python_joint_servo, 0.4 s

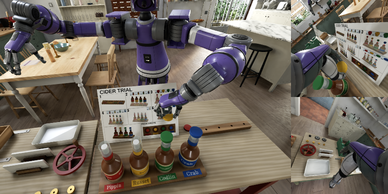R joints 106 73 -62 97 -104 82 -155, 516 -395 410, 0 0 -100, 100 -6 0, 96, tips 15 -12 123, 21 106 124, 4 106 125, -13 107 122. L joints 101 59 -86 89 118 -68 -62, 483 223 241, -1 0 -100, -9 100 0, 38, tips 15 -20 124, 24 -72 125, 6 -73 125, -10 -42 56. Torso joints 485. Base. Camera 871 262 643, -74 -26 -62, -30 95 -4
right.servo_j([1.850, 1.272, -1.087, 1.688, -1.818, 1.423, -2.709])
right.gripper.move(0.096)
right.move_thumb(0.015, -0.012, 0.123)
right.move_index(0.021, 0.106, 0.124)
right.move_middle(0.004, 0.106, 0.125)
right.move_ring(-0.013, 0.107, 0.122)
left.servo_j([1.759, 1.033, -1.493, 1.556, 2.064, -1.191, -1.082])
left.gripper.move(0.038)
left.move_thumb(0.015, -0.020, 0.124)
left.move_index(0.024, -0.072, 0.125)
left.move_middle(0.006, -0.073, 0.125)
left.move_ring(-0.010, -0.042, 0.056)
torso.move(0.485)
base.move(0.000, 0.000, 0.000)

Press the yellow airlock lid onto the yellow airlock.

right.servo_j([1.844, 1.273, -1.090, 1.687, -1.818, 1.418, -2.709])
left.servo_j([1.836, 0.692, -1.500, 1.160, 2.029, -1.177, -0.963])
left.gripper.move(0.023)
left.move_thumb(0.016, -0.040, 0.119)
left.move_index(0.023, -0.062, 0.123)
left.move_middle(0.006, -0.062, 0.122)
left.move_ring(-0.010, -0.041, 0.057)
torso.move(0.486)
